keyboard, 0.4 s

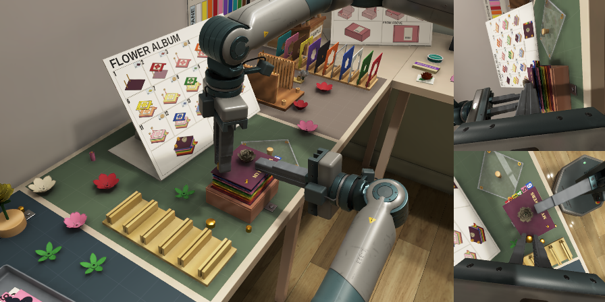R 4 518 665, 0 100 0, 32 0 -95, 19. L 88 533 677, -78 16 60, 13 99 -9, 0. Base. Camera 631, 1 59 81, 100 -2 0

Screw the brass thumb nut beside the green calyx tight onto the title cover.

R> d1 f8 q3 x4
